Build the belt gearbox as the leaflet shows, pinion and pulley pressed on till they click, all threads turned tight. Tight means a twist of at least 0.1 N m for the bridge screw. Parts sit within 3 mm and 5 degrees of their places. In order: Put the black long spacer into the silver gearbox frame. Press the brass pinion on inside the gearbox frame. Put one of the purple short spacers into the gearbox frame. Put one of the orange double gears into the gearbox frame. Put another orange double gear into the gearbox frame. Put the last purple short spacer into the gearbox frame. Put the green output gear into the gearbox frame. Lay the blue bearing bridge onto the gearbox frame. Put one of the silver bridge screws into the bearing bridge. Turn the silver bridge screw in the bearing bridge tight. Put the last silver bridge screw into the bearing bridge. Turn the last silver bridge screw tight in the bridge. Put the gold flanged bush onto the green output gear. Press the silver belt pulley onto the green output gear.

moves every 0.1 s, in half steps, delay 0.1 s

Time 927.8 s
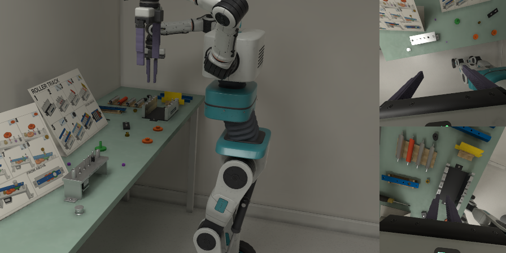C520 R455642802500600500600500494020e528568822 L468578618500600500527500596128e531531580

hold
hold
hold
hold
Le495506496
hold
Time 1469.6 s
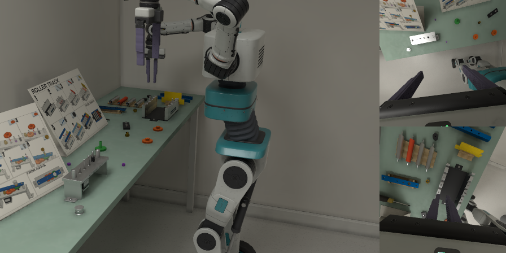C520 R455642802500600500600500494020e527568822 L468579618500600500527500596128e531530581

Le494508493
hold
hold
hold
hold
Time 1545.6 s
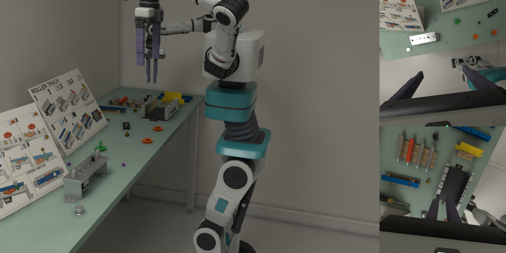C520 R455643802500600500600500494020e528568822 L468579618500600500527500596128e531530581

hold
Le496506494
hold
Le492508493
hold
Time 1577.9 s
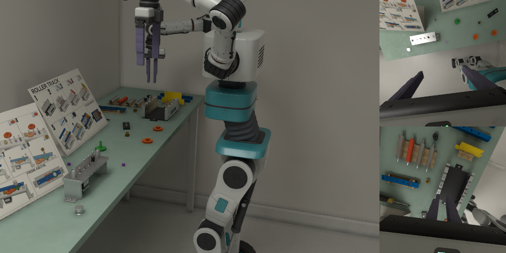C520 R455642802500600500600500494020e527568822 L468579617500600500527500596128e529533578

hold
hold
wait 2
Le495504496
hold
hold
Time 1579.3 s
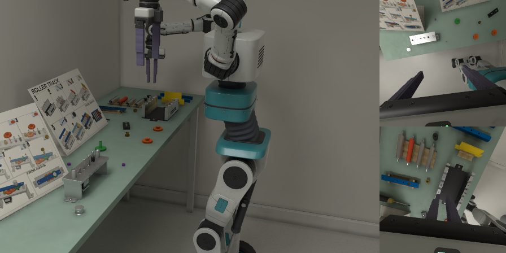C520 R455642802500600500600500494020e527568822 L468579617500600500527500596128e531531580

hold
hold
hold
Le494506493
hold
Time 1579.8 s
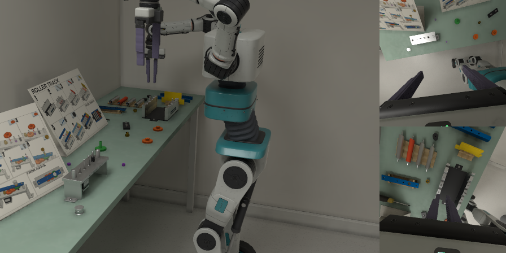C520 R455642802500600500600500494020e527568822 L469579618500600500527500596128e532529581

hold
hold
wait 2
Le494508493
hold
hold
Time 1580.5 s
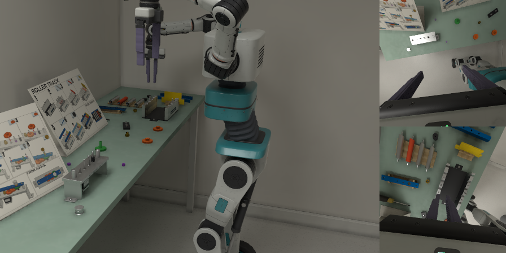C520 R455643802500600500600500494020e527568822 L469579618500600500527500596128e531531580

hold
Le493508495
hold
hold
Le495504496
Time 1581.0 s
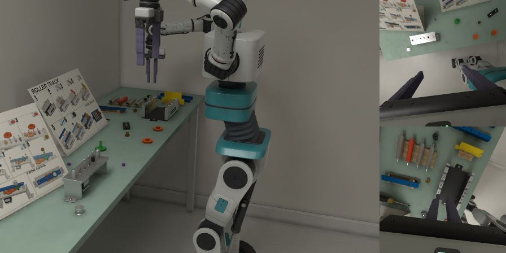C520 R455643802500600500600500494020e528569822 L468579618500600500527500596128e530532579

hold
hold
hold
hold
Le495506496
hold
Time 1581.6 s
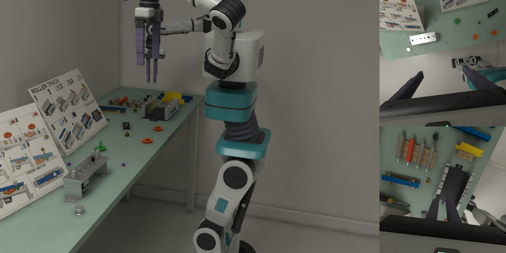C520 R455642802500600500600500494020e528568822 L468579618500600500527500596128e529533579

hold
hold
hold
hold
Le494506493
hold
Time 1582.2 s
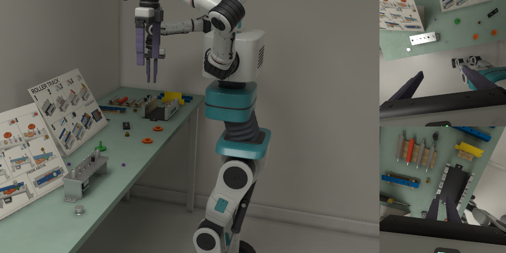C520 R455642802500600500600500494020e528568822 L469579618500600500527500596128e529533578

hold
hold
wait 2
Le514484514
Le527470525
Le523472524
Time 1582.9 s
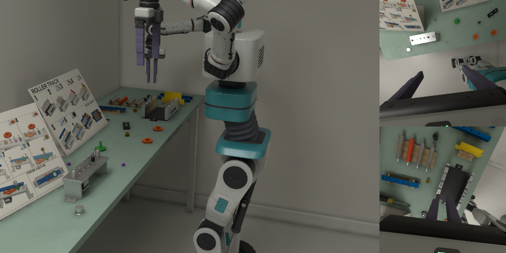C520 R455642802500600500600500494020e527568822 L468579617500600500527500596128e529533578

hold
hold
hold
hold
Le496506494
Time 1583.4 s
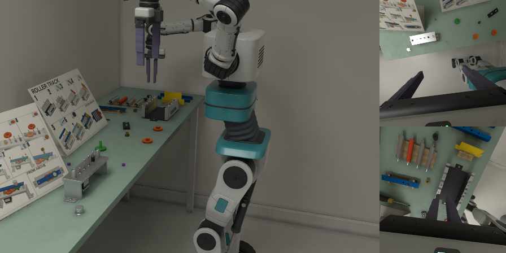C520 R455642802500600500600500494020e527568822 L468579617500600500527500596128e532529581

hold
hold
hold
Le494508493
hold
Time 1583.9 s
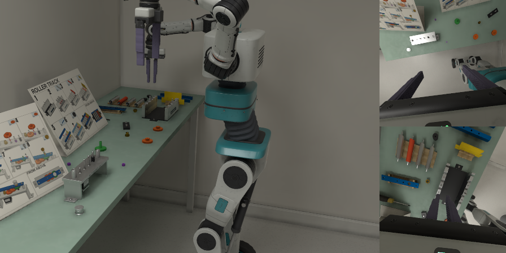C520 R455642802500600500600500494020e527568822 L468579618500600500527500596128e531530581

hold
hold
hold
Le494508493
hold
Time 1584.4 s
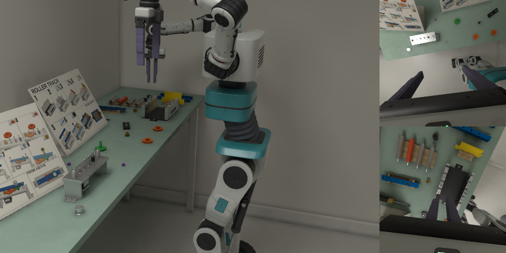C520 R455642802500600500600500494020e527568822 L469579618500600500527500596128e531531580

hold
Le495504496
hold
hold
hold
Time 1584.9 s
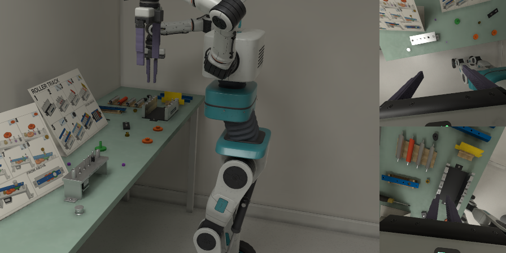C520 R455642802500600500600500494020e528568822 L468579617500600500527500596128e529533578

hold
Le495506496
hold
hold
hold
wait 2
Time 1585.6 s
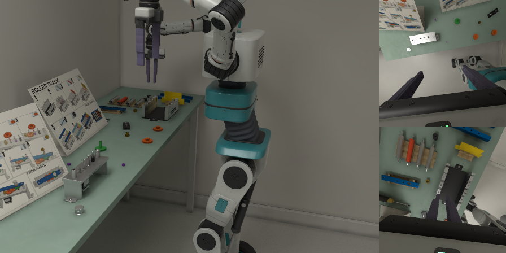C520 R455642802500600500600500494020e527568822 L469579618500600500527500596128e529533578

Le493506495
hold
hold
hold
hold
Le506492507
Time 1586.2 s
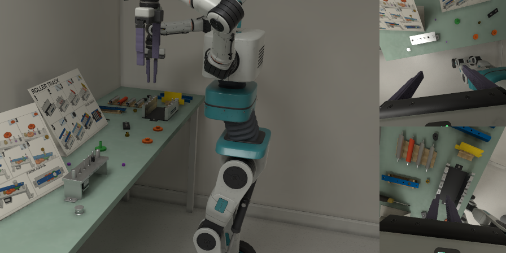C520 R455642802500600500600500494020e527568822 L469579618500600500527500596128e528534577

Le519478518
Le525472525
Le519478518
hold
hold
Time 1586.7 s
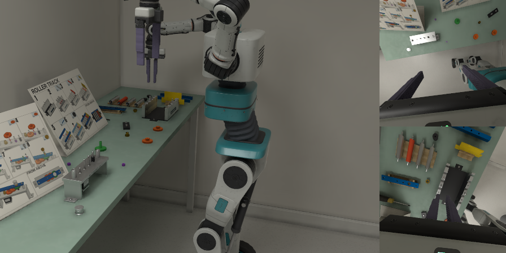C520 R455642802500600500600500494020e527568822 L469578618500600500527500596128e532529581

hold
hold
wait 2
Le494508493
hold
hold
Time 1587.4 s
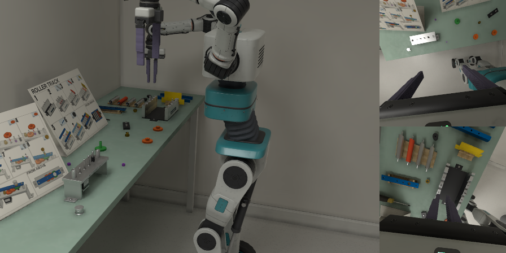C520 R455643802500600500600500494020e527568822 L469579618500600500527500596128e532530581

hold
hold
hold
Le492508493
hold
hold
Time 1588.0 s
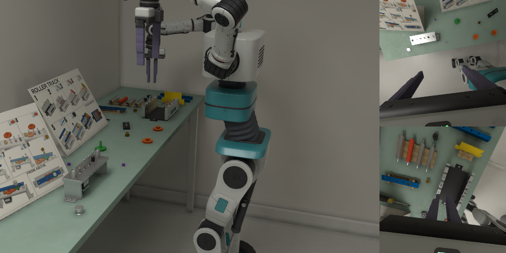C520 R455642802500600500600500494020e527568822 L469578618500600500527500596128e531531580

hold
hold
Le495506496
hold
Le493506495
hold
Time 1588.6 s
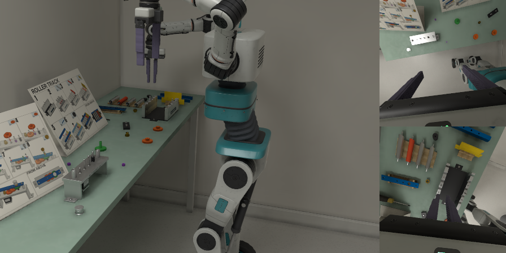C520 R455642802500600500600500494020e527568822 L468579617500600500527500596128e530532579

hold
hold
hold
Le495506496
hold
hold
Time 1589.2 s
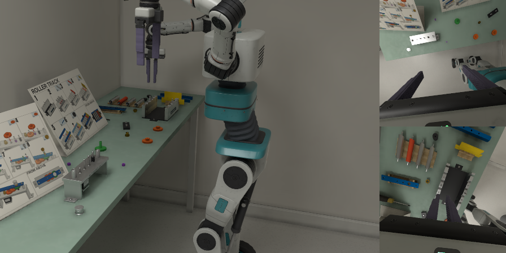C520 R455643802500600500600500494020e527568822 L469579618500600500527500596128e529533578

hold
hold
hold
Le493508495
hold
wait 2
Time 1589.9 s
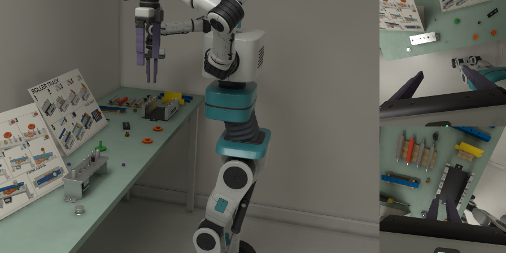C520 R455642802500600500600500494020e528569822 L468579618500600500527500596128e528534577

hold
hold
Le511486511
Le524472522
Le525472525
hold
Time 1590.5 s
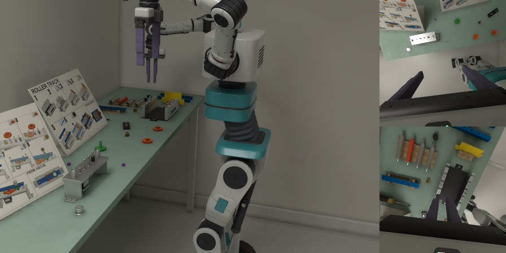C520 R455642802500600500600500494020e527568822 L469579618500600500527500596128e530531580

hold
hold
hold
hold
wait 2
Le494506493
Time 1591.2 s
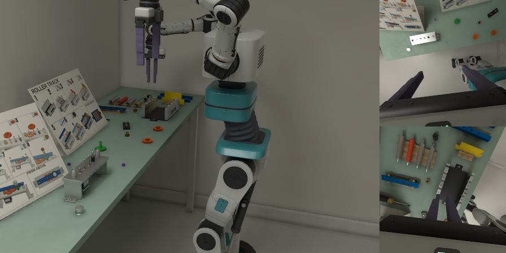C520 R455642802500600500600500494020e528568822 L468579618500600500527500596128e532530581

hold
hold
hold
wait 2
Le494506493
hold
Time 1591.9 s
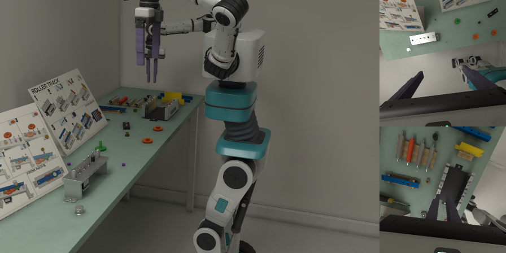C520 R455642802500600500600500494020e527568822 L468579618500600500527500596128e531530581

hold
hold
hold
Le495506496
hold
Le494508493
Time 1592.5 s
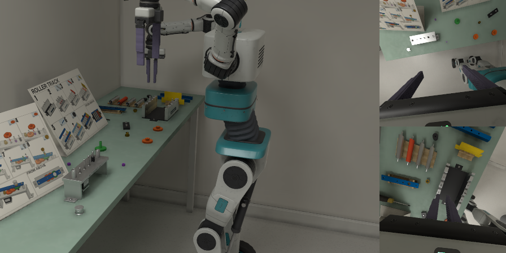C520 R455643802500600500600500494020e527568822 L469579618500600500527500596128e530532579

hold
hold
hold
hold
Le495504496
hold
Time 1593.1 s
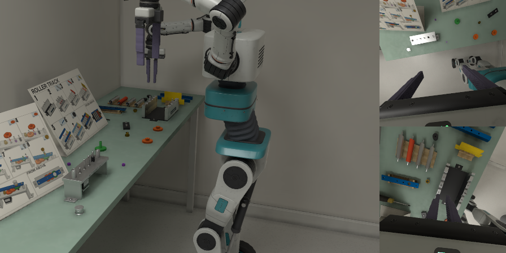C520 R455642802500600500600500494020e528568822 L469579618500600500527500596128e529533578

hold
hold
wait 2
Le493508495
hold
hold
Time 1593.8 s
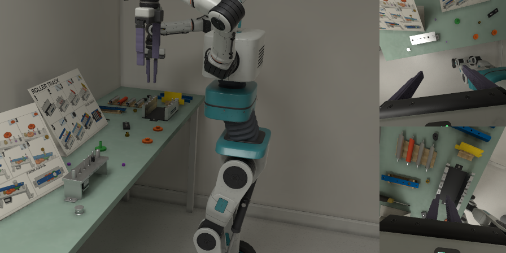C520 R455643802500600500600500494020e527568822 L469579618500600500527500596128e528534577

hold
hold
hold
Le509488510
Le522474521
Le525472525
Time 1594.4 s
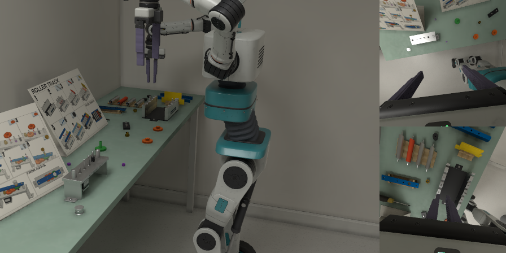C520 R455642802500600500600500494020e528568822 L468579617500600500527500596128e529533578

hold
hold
hold
hold
hold
Le496506494
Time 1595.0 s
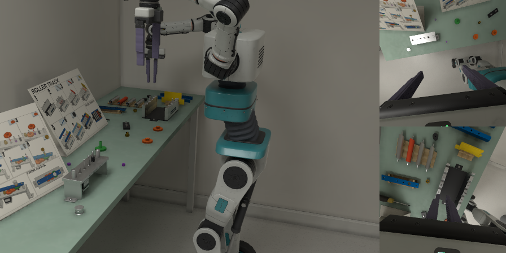C520 R455642802500600500600500494020e527568822 L468579617500600500527500596128e532530581

hold
hold
hold
hold
hold
Le492508493
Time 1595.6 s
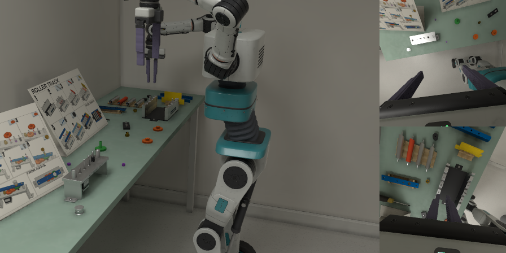C520 R455642802500600500600500494020e528568822 L469579618500600500527500596128e531530581

hold
hold
hold
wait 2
Le492508493
hold
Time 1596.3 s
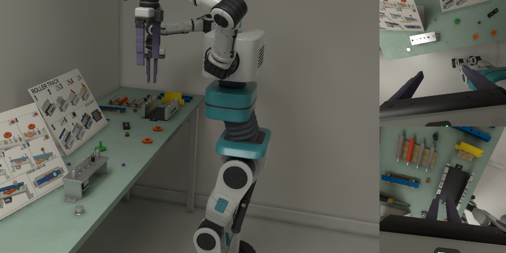C520 R455642802500600500600500494020e528568822 L469579618500600500527500596128e530531580

hold
hold
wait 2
Le493508495
hold
hold
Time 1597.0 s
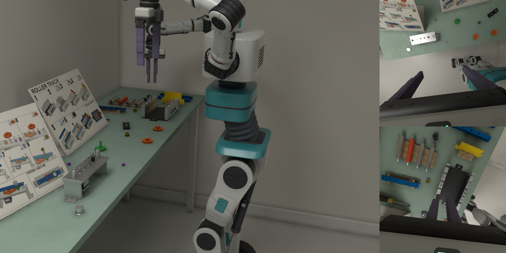C520 R455643802500600500600500494020e527568822 L469579618500600500527500596128e529533578

hold
hold
hold
Le496506494
hold
hold
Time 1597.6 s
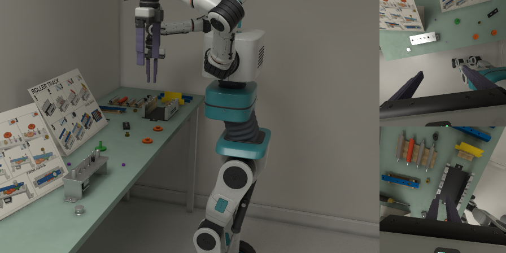C520 R455642802500600500600500494020e528568822 L468578618500600500527500596128e528534578

hold
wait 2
Le514482514
Le527468525
Le523474524
hold
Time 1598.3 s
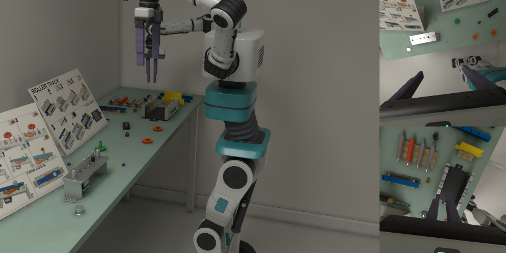C520 R455642802500600500600500494020e527568822 L468579617500600500527500596128e531531580

hold
hold
hold
hold
hold
Le494506493
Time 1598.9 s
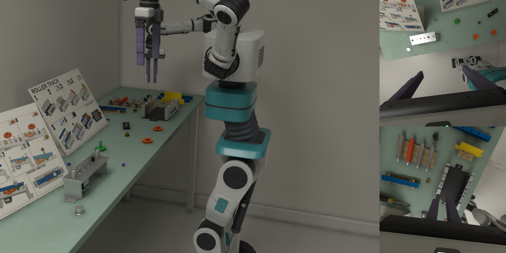C520 R455642802500600500600500494020e528568822 L469579618500600500527500596128e532529581

hold
hold
hold
hold
Le495506496
hold
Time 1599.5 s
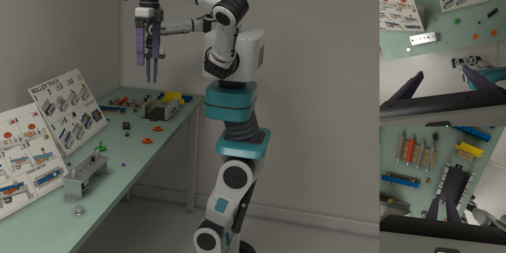C520 R455642802500600500600500494020e527568822 L469579618500600500527500596128e531530581

Le494508493
hold
hold
hold
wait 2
Le493506495
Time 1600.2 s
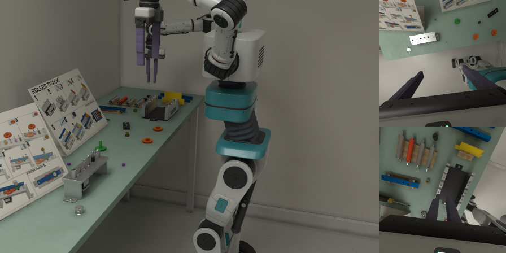C520 R455642802500600500600500494020e528568822 L469579618500600500527500596128e530532579

hold
hold
hold
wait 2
Le494508493
hold
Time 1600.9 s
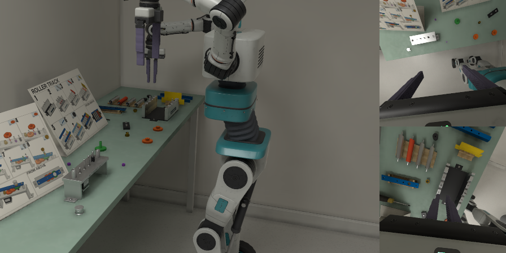C520 R455642802500600500600500494020e528568822 L468579618500600500527500596128e529532579

hold
hold
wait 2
Le495506496
hold
hold
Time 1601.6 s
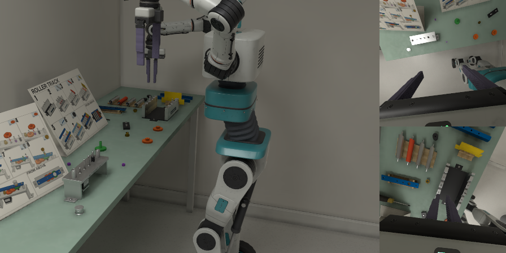C520 R455643802500600500600500494020e528568822 L469579618500600500527500596128e528534578

hold
hold
Le513484511
Le525470525
Le523472524
hold
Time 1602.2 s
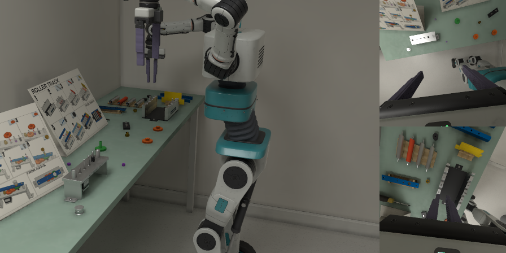C520 R455642802500600500600500494020e527568822 L469579618500600500527500596128e531531580

hold
hold
hold
hold
hold
Le496506494
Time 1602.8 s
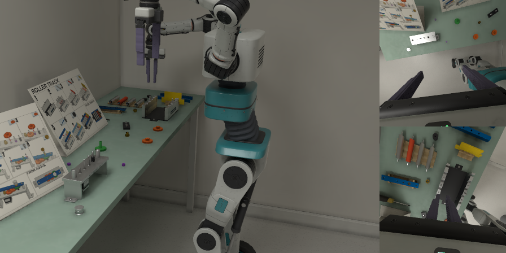C520 R455642802500600500600500494020e527568822 L469579618500600500527500596128e532529581

hold
hold
hold
Le494508493
hold
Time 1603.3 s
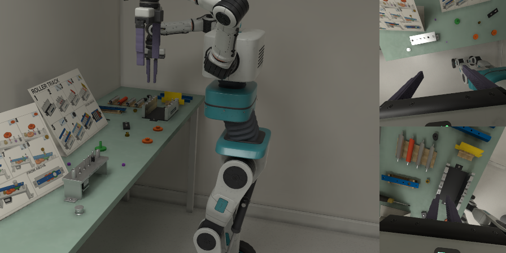C520 R455642802500600500600500494020e527568822 L469579618500600500527500596128e531530581

hold
hold
hold
Le494506493
hold
Le493508495
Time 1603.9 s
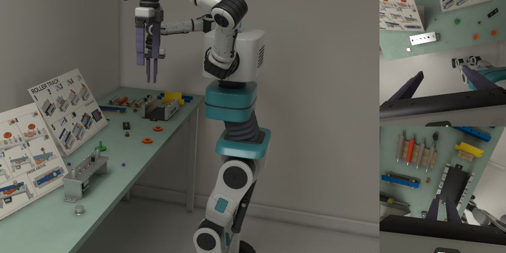C520 R455642802500600500600500494020e527568822 L469578618500600500527500596128e530532579

hold
hold
hold
hold
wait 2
Le494506493
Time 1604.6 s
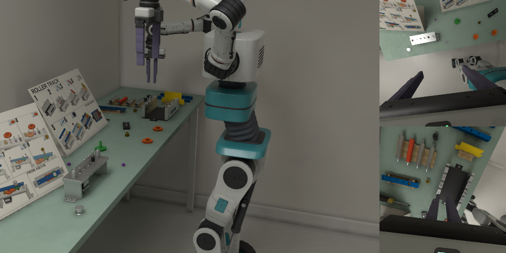C520 R455642802500600500600500494020e528568822 L468579618500600500527500596128e529533579

hold
hold
hold
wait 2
Le495506496
hold
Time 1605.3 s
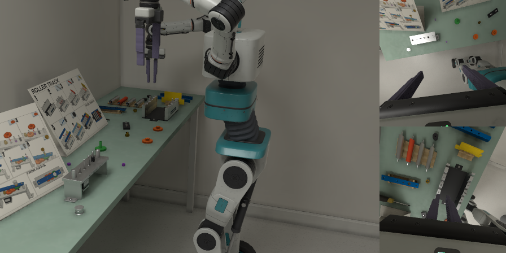C520 R455642802500600500600500494020e527568822 L469579618500600500527500596128e528533578

hold
hold
hold
Le513486511
Le525472525
Le523472524
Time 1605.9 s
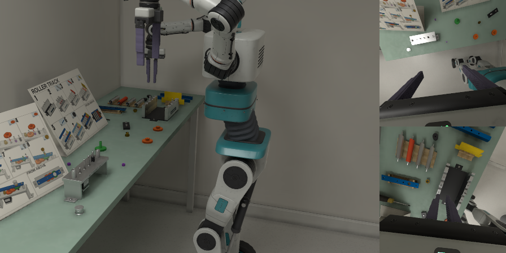C520 R455642802500600500600500494020e527568822 L468579617500600500527500596128e529533578

hold
hold
hold
hold
hold
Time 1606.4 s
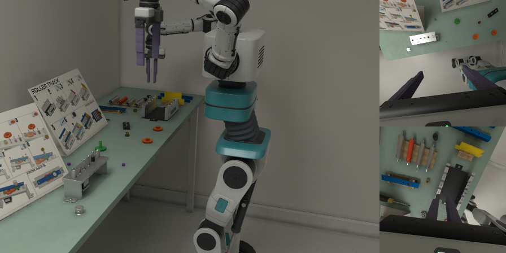C520 R455642802500600500600500494020e527568822 L468579618500600500527500596128e532529581

hold
hold
Le494508493
hold
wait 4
Le494506493
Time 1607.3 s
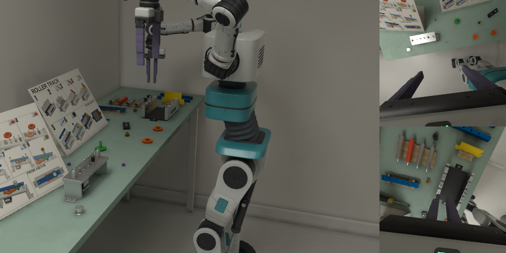C520 R455642802500600500600500494020e528568822 L468579618500600500527500596128e531530580

hold
hold
hold
hold
Le495506496
hold
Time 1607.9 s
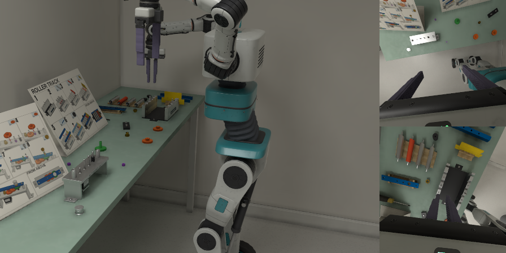C520 R455642802500600500600500494020e527568822 L469579618500600500527500596128e530531580

hold
Le495506496
hold
hold
hold
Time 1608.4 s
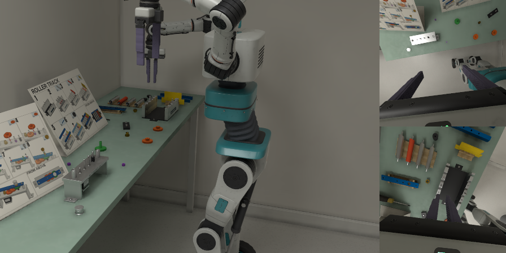C520 R455642802500600500600500494020e528568822 L468579618500600500527500596128e529533579

hold
hold
Le494506493
hold
hold
hold
